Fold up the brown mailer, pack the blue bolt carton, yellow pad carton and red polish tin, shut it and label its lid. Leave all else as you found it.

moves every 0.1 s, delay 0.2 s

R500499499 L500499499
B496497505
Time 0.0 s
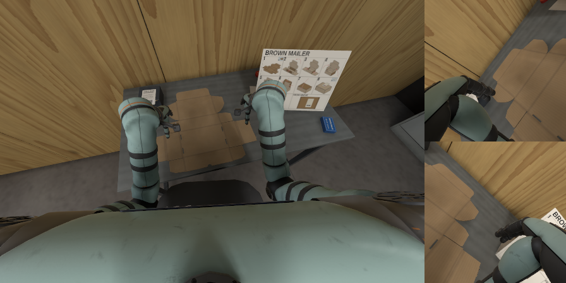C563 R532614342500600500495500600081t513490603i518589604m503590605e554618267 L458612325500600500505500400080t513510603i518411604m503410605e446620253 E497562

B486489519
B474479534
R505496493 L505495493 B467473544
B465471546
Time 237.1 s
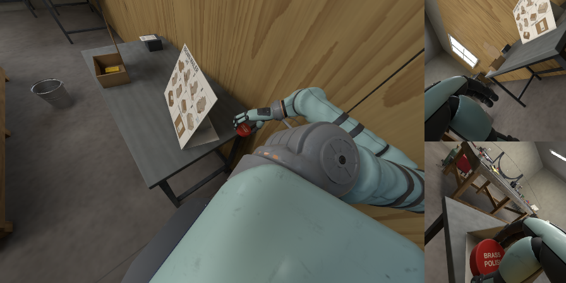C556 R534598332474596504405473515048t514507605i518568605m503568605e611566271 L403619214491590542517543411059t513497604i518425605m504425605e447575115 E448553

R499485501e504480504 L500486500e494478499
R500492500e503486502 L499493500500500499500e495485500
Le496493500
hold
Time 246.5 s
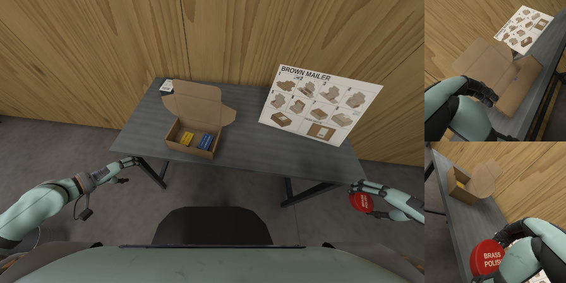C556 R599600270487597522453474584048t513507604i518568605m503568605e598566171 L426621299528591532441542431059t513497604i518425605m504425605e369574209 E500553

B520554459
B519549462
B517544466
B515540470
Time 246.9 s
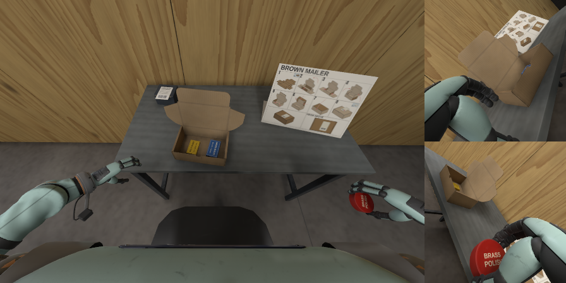C556 R599600269487597522453474584048t513507604i518568605m503568605e599566171 L426622299528591532442542431059t513497604i518425605m504425605e371574207 E500553

B513535474
B510529478
B508522483
B506516488
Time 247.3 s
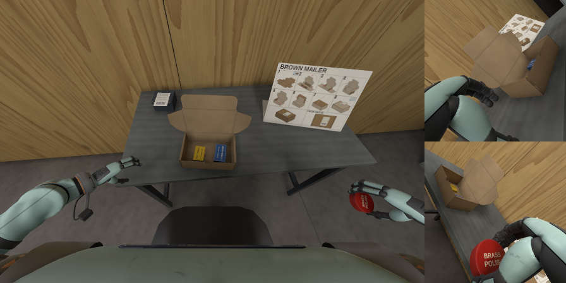C557 R599600269487597522453475584048t513507604i518568605m503568605e601566171 L426622299528591532441542431059t513497604i518425605m504425605e372574206 E500553

B503510493
hold
hold
hold
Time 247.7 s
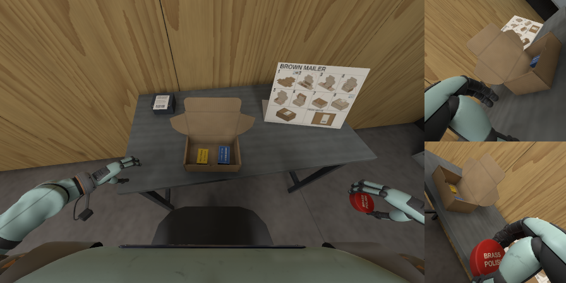C557 R600600269487597522453475584048t513507604i518568605m503568605e603566171 L426622299528591532441542431059t513497604i518425605m504425605e374574204 E500553

hold
hold
R497499504500499500500
R487504518498495499500e515516519
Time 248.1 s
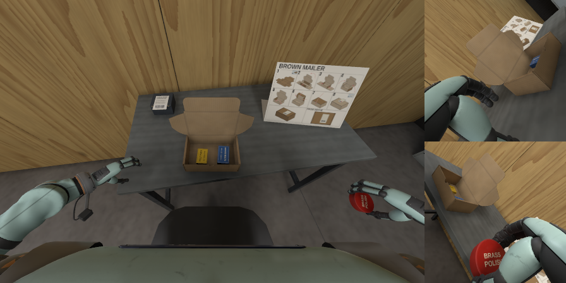C556 R599601270487597522453474584048t513507604i518568605m503568605e602566172 L426621299527591532441542431059t513497604i518425605m504425605e372574205 E500553

R477510534496491497500e532520538
R474512541496489497500e541509550
R473512542496488497500e541503555
R470511540496488497500
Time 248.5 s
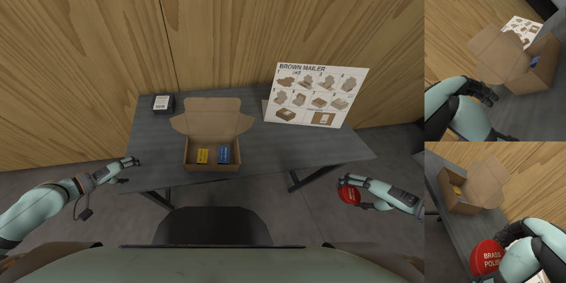C556 R592604279487598517444479580048t513507604i518568605m503568605e614572186 L426621299528591532441542431059t513497604i518425605m504425605e373574205 E500553

R467509537497490497500
R465508534497494498500
R463508531497500498500e513506557
R460507527498505498500e504516553
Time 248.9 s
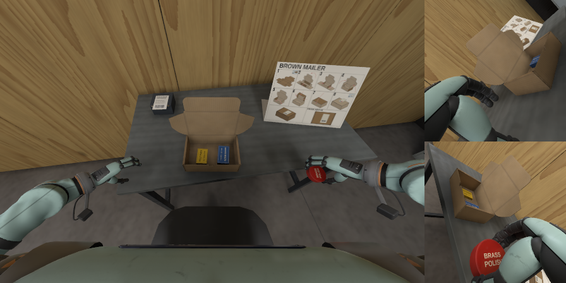C557 R578609296490599509431486571048t513507604i518568605m503568605e628571213 L426621299527591532441542431059t513497604i518425605m504425605e373574204 E500553

R457506525499509499500e496524552
R456506523499511499500e487533552
R454505522499511499500e477538552
R453504521499512499500e469539553
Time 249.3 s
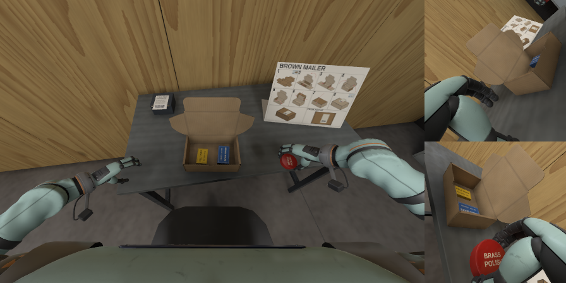C557 R561614307493600506437491577048t513507604i518568605m503568605e627581237 L426621299527591532441542431059t513497604i518425605m504425605e373574204 E500553

R453504521498512499500e463536552
R453504521498511499500e457532550
R453504520499511499500e453527545
R453505519499511499500e449523540
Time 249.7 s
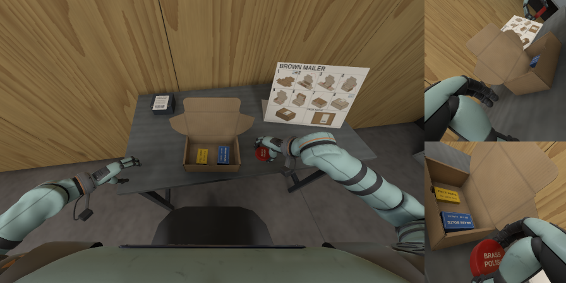C557 R541617317496600503452495588048t513507604i518568605m503568605e611597260 L426621299527591532441542431059t513497604i518425605m504425605e373574204 E500553

R453504520499511499500
R454504520498511499500
R457505518498510499500
R474502510500506499500
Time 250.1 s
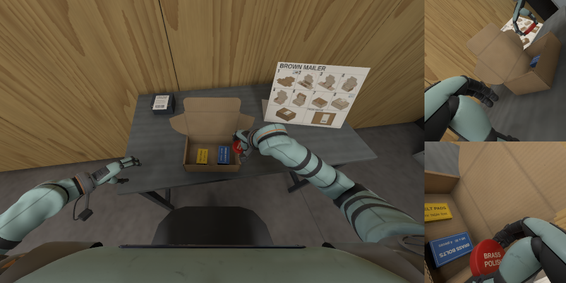C557 R520620327499600501468499595048t513507604i518568605m503568605e588605276 L426621299528591532441542431059t513497604i518425605m504425605e373574204 E500553

R492499502
hold
hold
hold
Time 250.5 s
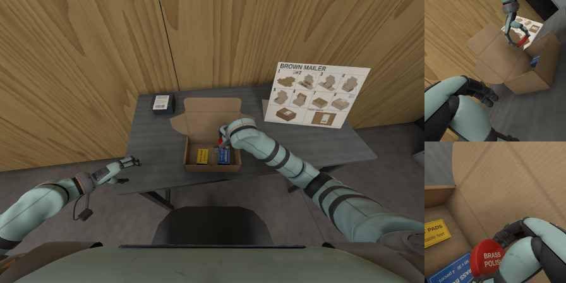C557 R511621330501600500475500597048t513507604i518568605m503568605e580606280 L426621298528591532441542431059t513497604i518425605m504425605e373574204 E500553

hold
R500515499
R501531498
R502534498
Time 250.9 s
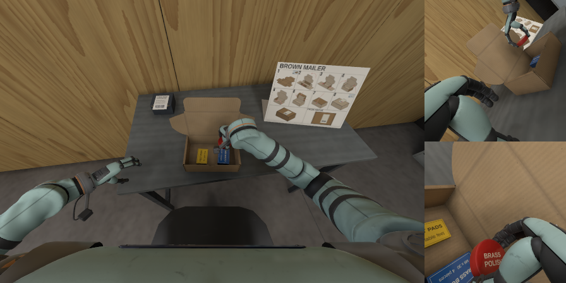C557 R511622331500600500475500597048t513507604i518568605m503568605e580607279 L426621299528591532441542431059t513497604i518425605m504425605e373574204 E500553

R502532498
R502529498
R501525499
R501519499
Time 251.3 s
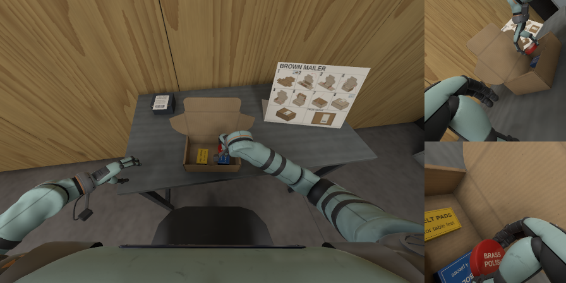C557 R511637330501600500475500597048t513507604i518568605m503568605e582609274 L426621299528591532441542431059t513497604i518425605m504425605e373574204 E500553

R501512499
R501505499
hold
hold
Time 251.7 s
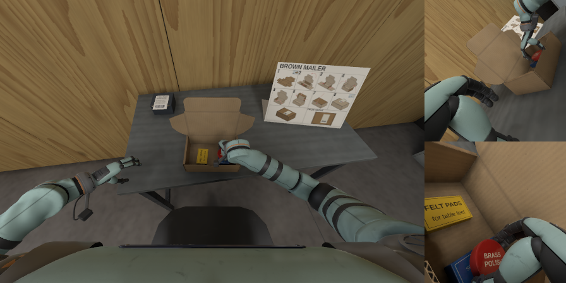C557 R511645330500600500475500597048t513507604i518568605m503568605e583610272 L426621299528591532441542431059t513497604i518425605m504425605e373574204 E500553

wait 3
R501498499
hold
hold
Rt501517499i499489499m500494499 L507482513503498497500t500497500i500504500m500503500
Rt500506500i500496500m500498500 L513465528506496494500t500491500i500509500m500508500
Rt500499500i500501500m500501500 L515459533508496493500t500488500i500513500m500512500
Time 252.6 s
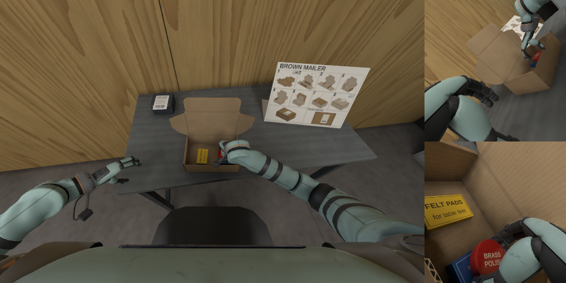C557 R511645330500600500475500597048t513507604i518568605m503568605e583610272 L426620299528590533442543431059t513497604i518425605m504425605e372574206 E500553

R501497500t500499500i500501500m500501500 L515459533508496494500t500488500i500511500m500511500e502521524
R501486499t500499500i500502500m500502500 L515460532508496494500t500497500i500503500m500501500
R501474499t500498500i500502500m500502500e500495507 L516461531508496493500t501488498i500508499m500504499
R501464499t500495500i500507500m500506500e499494511 L519463529508496493500t500498500i500502500m500503500
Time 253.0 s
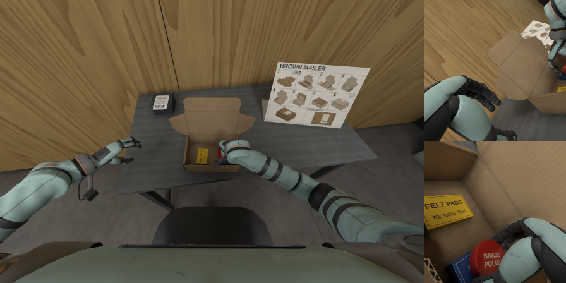C557 R511644330500600500475500597052t513505605i518569605m503570605e583610272 L433603315534583544451555433035t513485605i518438605m504437606e372582218 E500553

R501458499t500503500i499500500m501500500e496494512 L524467527507495493500t500494499i500505499m500504499
R502459499500497500500t500506500i500496500m500498500 L530472525501493496500t501486497i500510498m500507499
R504462498502494500500t500514500i500489500m500494500 L536475522495490499500t500502500i500498500m499500500
R508473497504489500500t500502500i500499500m500499500 L543479520491488500500i500495501m500499500e537525571
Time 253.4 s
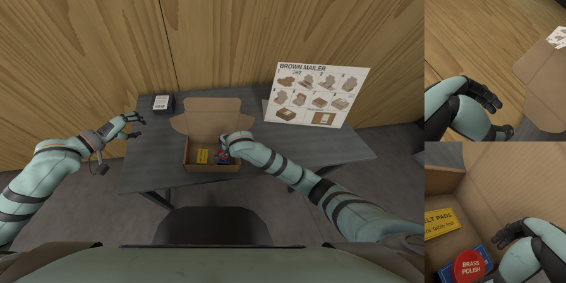C557 R512629330500600500474500597056t513504605i518573605m503573605e582607277 L442588328539575554462566435025t513479604i518442604m504440605e380597235 E500553

R510483497505485501500t499500500 L548482518488487501500t499509502m500497501e543515579
R511488496505484501500t500497500m500501500 L551485516487487502500e549503580
R512490496506483501500 L552486514487487502500e557495575
R511490496506483501500 L552487514486486502500e567490567
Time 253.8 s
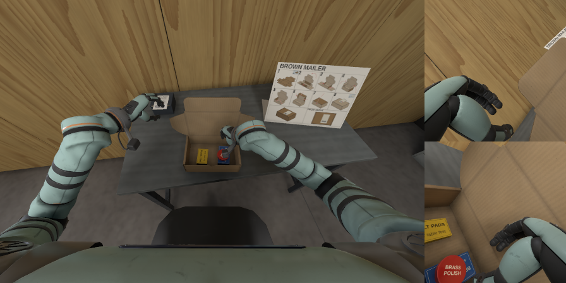C557 R515618329499600507457494590048t513509605i518569605m503570605e591602278 L460581337529583548475555420029t513481604i518440605m503440605e399604268 E500553

R511489496506483502500 L552487515487486502500
R511489496506483502500 L551487515487487502500
R511490496506483501500 L548488513487489502500e563475533
R511490496506483501500 L529493507493493502500e532480519
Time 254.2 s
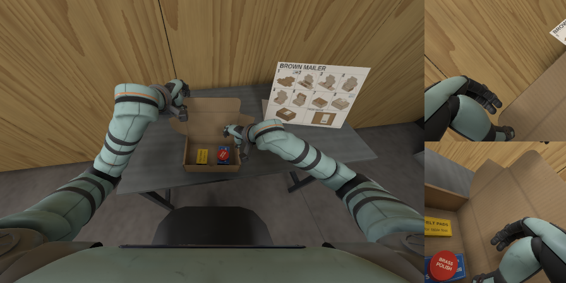C557 R519614328494599515435485575049t513509605i518570605m503570605e602596274 L483576344518592535492537407030t513482605i518439605m503439606e431598292 E500553

R509489496506483501500 L508497501498497501500e508493506
R507489496506483501500
R508489497506483501500
R510490497506483501500
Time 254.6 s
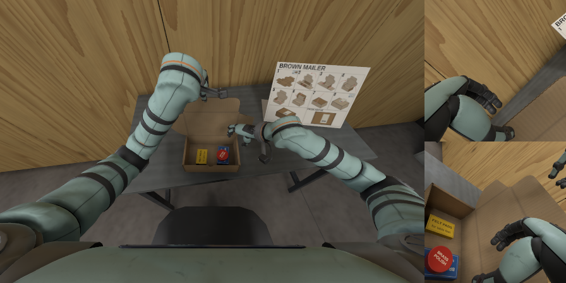C557 R523610327488597522418478553049t513509605i518570605m503570605e610589270 L493573347513595528500528404030t513482605i518439605m503439606e439593297 E500553

R511490497506483501500e514484494
R511490497506483501500e511486495
R510490496506483501500e509487496
R510489497506483501500e507489497
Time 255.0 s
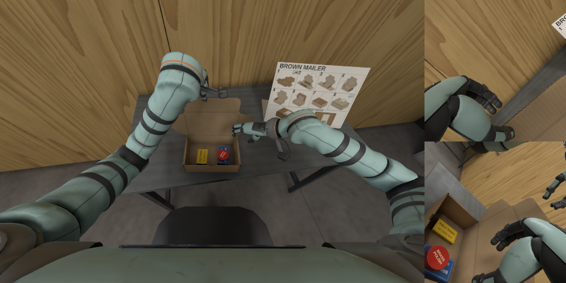C557 R528606326480594527408472528049t513509605i518570605m503570605e618581268 L493574347514595527499528404030t513482605i518439605m503439606e439593297 E500553

R509489498506483501500e504493498
R509490501506483500500
R510490505506482500500
R510490513506482501500
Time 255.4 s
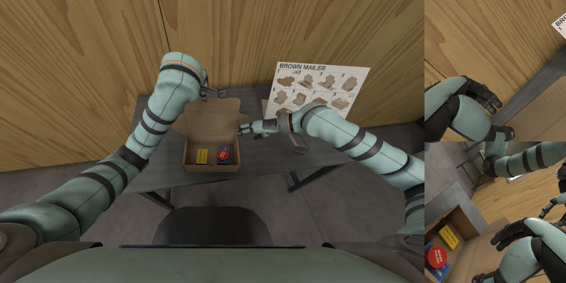C557 R532602325471591530405470501049t513509605i518570605m503570605e620578266 L493574347514595527499528404030t513482605i518439605m503439606e439593297 E500553

R509490522506483501500
R509489531506483501500
R509489537506483500500
R509489541506483500500
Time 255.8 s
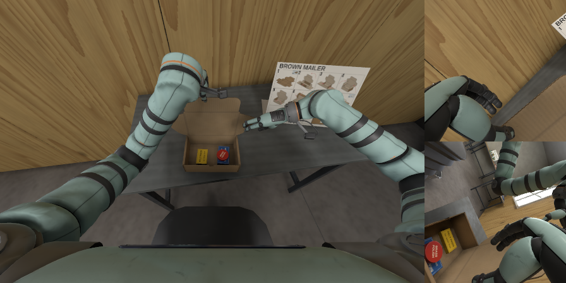C557 R537598333462588529409470472049t513509605i518570605m503570605e615578274 L493574347514595527499528404030t513482605i518439605m503439606e439593297 E500553

R508490540506485500500
R504493524504491500500
R501497507
R500498499
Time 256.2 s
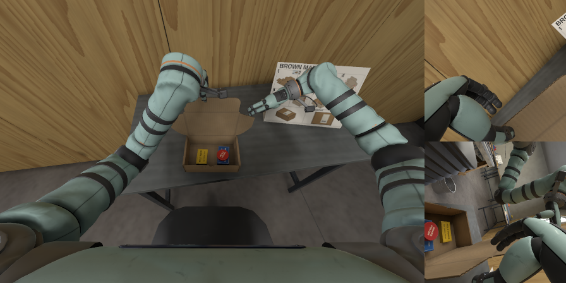C557 R541594350453585526419471449049t513508605i518570605m503570605e606574288 L493574347514595527500528404030t513482605i518439605m503439606e439593297 E500553

hold
hold
hold
R498500500 L498499500
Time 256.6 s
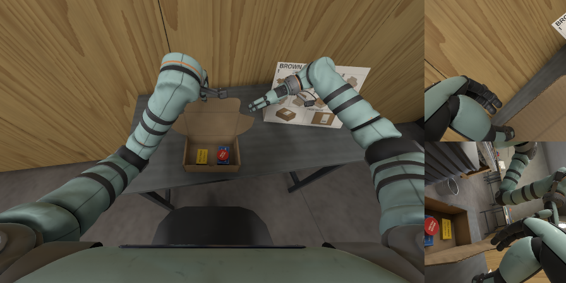C557 R541593351454585526419472448049t513508605i518570605m503570605e606574288 L493574347514595527499528404030t513482605i518439605m503439606e439593297 E500553

R498500500
R498499499 L498498499
hold
hold
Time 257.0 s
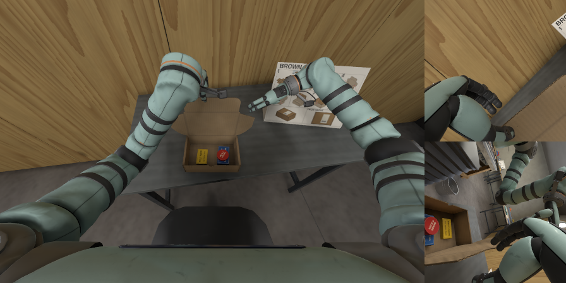C557 R541594351454585526419472448049t513508605i518570605m503570605e605574288 L493574347514595527499528404030t513482605i518439605m503439606e439593297 E500553

hold
L500510502499500500500t500493500i500504500m500506500e488498501
L502521505498500500500e482500500
L501521505t500494500i500504500m500506500
L501515504t500496500i500504500m500504500
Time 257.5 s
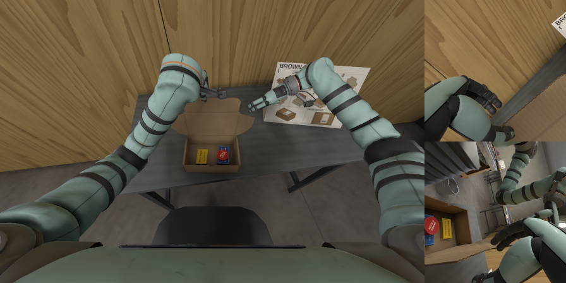C557 R541594351454585526419472448049t513508605i518570605m503570605e605574288 L493577348513596526499527404025t513479605i518441605m503442606e435593297 E500553

L501512503t500500499i500502500m500501499
L501511502t500494498i500503499m500503499
L500506500t500499500i500502500m500501500
Lt500497500m500501500
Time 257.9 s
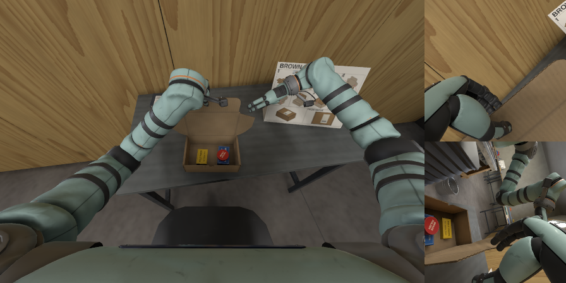C557 R541594351454585526419472448049t513508605i518570605m503570605e606574288 L494585350513596526499526403016t513475604i518445605m504447605e432594296 E500553

Lt501492498i500505499m500503499
R499498499 Lt500500501i500501500m500502500
Lt500498501i500503501m500504501
Li500502501m500504501
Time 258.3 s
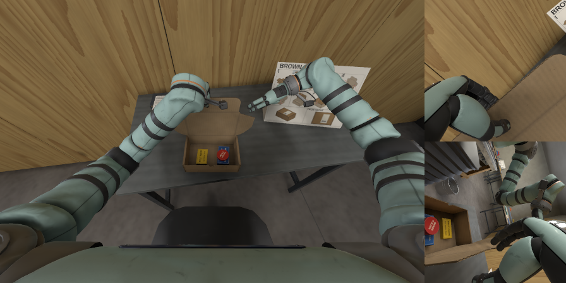C557 R541594351454585526419472448049t513508605i518570605m503570605e605574288 L494586350514596526499526403007t513469603i518449604m504449605e432594295 E500553

Lt500496500i500504500m500505500
Lt500495500i500506500m500506500
Lt500495500i500505500m500505500
Lt499500500i500506500m500500499
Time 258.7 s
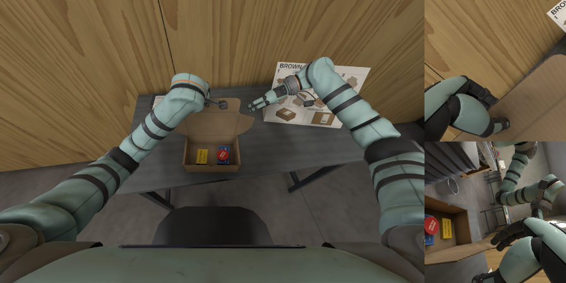C557 R541594351454585526419472448049t513508605i518570605m503570605e605574288 L494586350514596526499526403002t513468605i518452605m504454606e432594295 E500553

Lt501489496i500506497m500504497
Lt502479490i499512493m500508495
Lt504471485i498516491m501510495
Lm501510495
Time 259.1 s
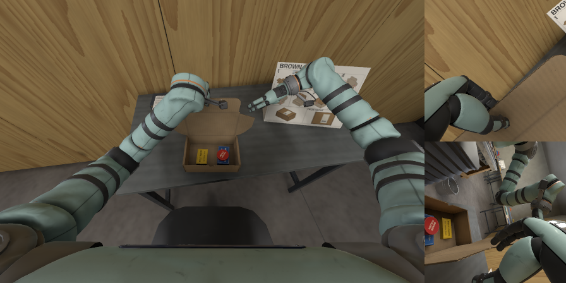C557 R541594351454585526419472448049t513508605i518570605m503570605e605574288 L494586350514596526499526403000t513467605i518455606m503455605e432594296 E500553

Li498517492
Lt503474486
Li497517491m501511494
hold
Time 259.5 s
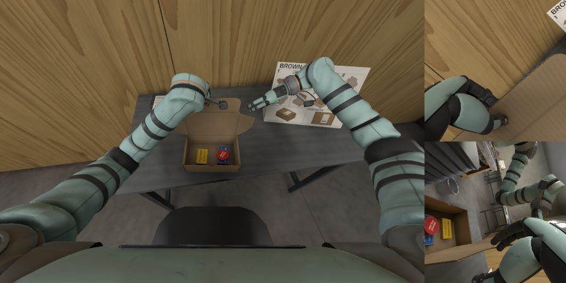C557 R541594351454585526419472448049t513508605i518570605m503570605e605574288 L494586350513596526499526403000t513465604i518455605m503455605e432594295 E500553

hold
hold
L500498498
hold
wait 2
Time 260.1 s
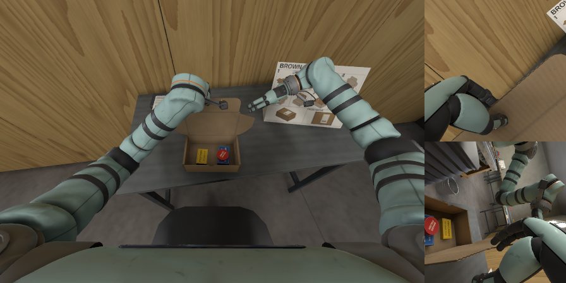C557 R541594351454585526419472448049t513508605i518570605m503570605e606574288 L494586350513596526499526403000t513465604i518455605m503455605e432595295 E500553

L499498494508500499500
L499500489516500499500
L499501488519500500500
L499501488519500500500e477501493
L499503488519500500500e478500494
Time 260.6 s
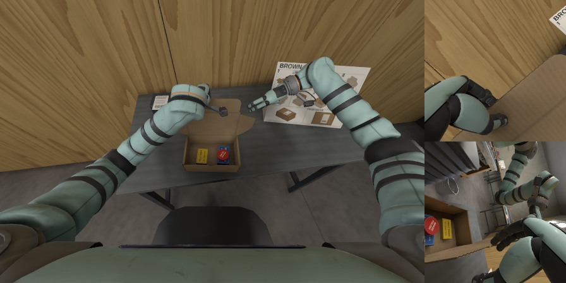C557 R541594351454585526419472448049t513508605i518570605m503570605e605574288 L494586348514590540500541409000t513465604i518455605m503455605e426597292 E500553

L499505489519500500500
L499506489519500500500
L498508489519500500500
L499511490519500500500t503476487i498519491
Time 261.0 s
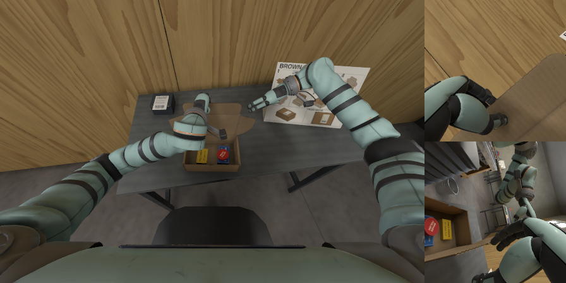C557 R541594351454585526419472448049t513508605i518570605m503570605e605574289 L494587344514575565500565424000t513464604i519454605m503455605e418598290 E500553

L499514492519500500500e488500494
L499516493519500500500e490500495
L498518495518500500500t503478489i499520490m502514493e494503495
L498521498518500500500e497505495
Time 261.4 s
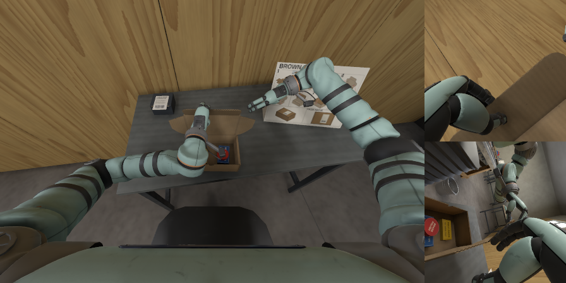C556 R541594352454585526419472448049t513508605i518570605m503570605e605574289 L494590340514553584500585447000t513462603i517453606m503453606e414599287 E500553

L498522501518500500500e501506495
L498523503518500500500e505506496
L498522504517500500500t503475487i498517492m504513493
L498514503510500500500
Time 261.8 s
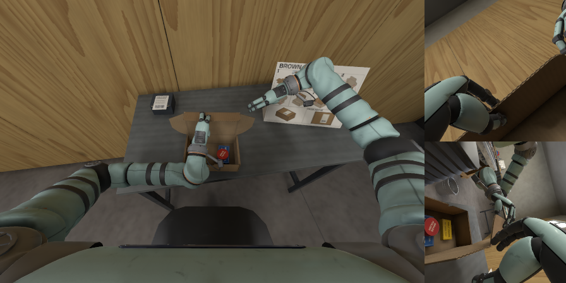C557 R541594352454585526419472448049t513508605i518570605m503570605e605574289 L494597339515526595500596474000t513465604i518456605m500455605e414601285 E500553

hold
hold
hold
L498501501t501486494i499509496m503508496
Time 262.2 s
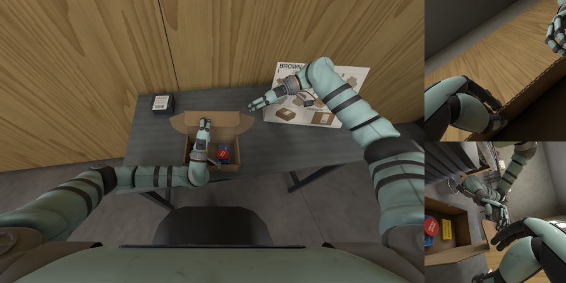C557 R541594352454585526419472448049t513508605i518570605m503570605e605574289 L494601339515512598499599488000t513465604i518455605m500454606e415602284 E500553

L498499500t500501500i500501500m500501500
L498497498i500499500m499499500
L497494495m499499500
L496489487t500500499i500500499m500499500
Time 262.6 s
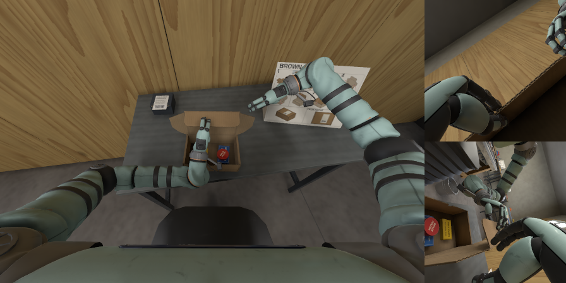C557 R541594351454585526419472448049t513508605i518570605m503570605e605574289 L494600338515513598499599487001t512467605i518454605m501453606e415602284 E500553

L495486479t500502500i500500499m500499500
L495484474t500508500i500493499m500492499e494501495
L495484474t500513500i500486499m501489499e495500496
L496489483t500517500i500479499m501485499
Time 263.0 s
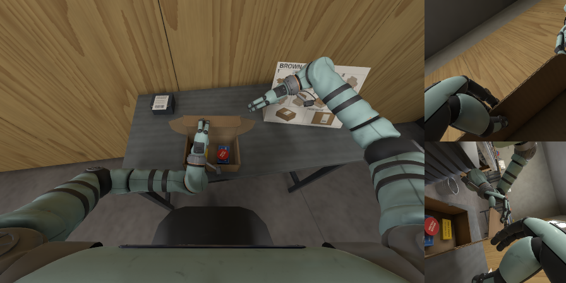C557 R541594351454585526419472448049t513508605i518570605m503570605e605574288 L493595330515514598499599486006t512469604i518451605m500450606e412602282 E500553

Lt500518500i500479500m501484500
Li500489501m502488500
Li500498501
Lm502498500
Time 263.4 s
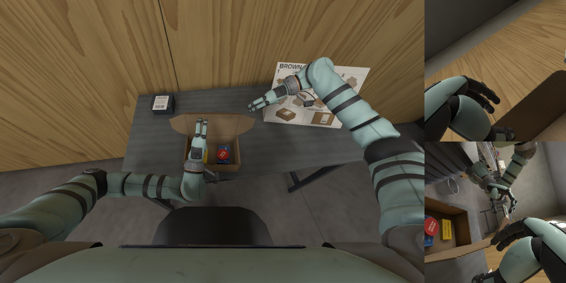C557 R541594351454585526419472448049t513508605i518570605m503570605e605574289 L492592326515514598499599486046t512488604i518428605m502432605e411602281 E500553

hold
Le500507492
Le501520474
Le503528460
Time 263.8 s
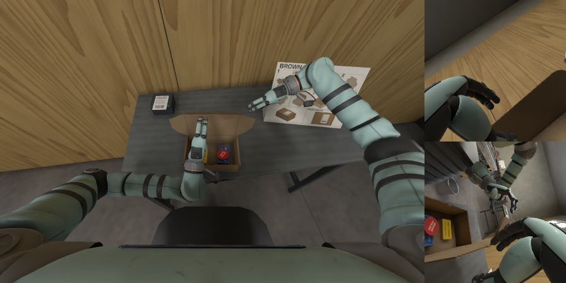C557 R541594351454585526419472448049t513508605i518570605m503570605e605574288 L492592326515514598499599486048t512491604i518430605m503430605e411604279 E500553

L499498498e507528454
Le512526452
Le517523451
R498499499 L498500499e519519453
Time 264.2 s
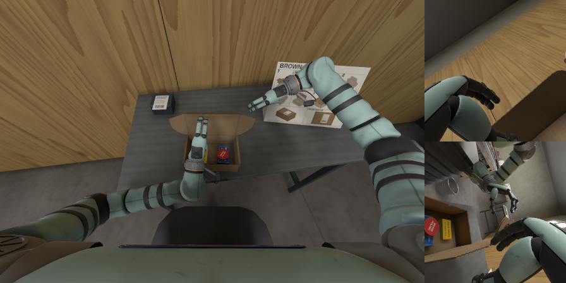C557 R541594351454585526419472448049t513508605i518570605m503570605e606574289 L493592326514514598499599485048t512491604i518430605m504430605e414616260 E500553

R490498495 L491499498498505504500e497506470
R482497490500501500500 L483498497495511509500e468491491
R485497492 L478497496494513511500
L478496496494513511500
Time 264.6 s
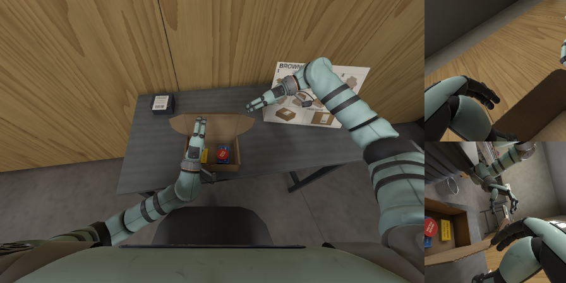C557 R537593350454585526419472449049t513508605i518570605m503570605e605575289 L489592326521520596491598482048t512491604i518430605m504430605e411618247 E500553

L479496497494513511500
L481496496494514511500
L481496496494514511500
L480496497494513511500e458452512
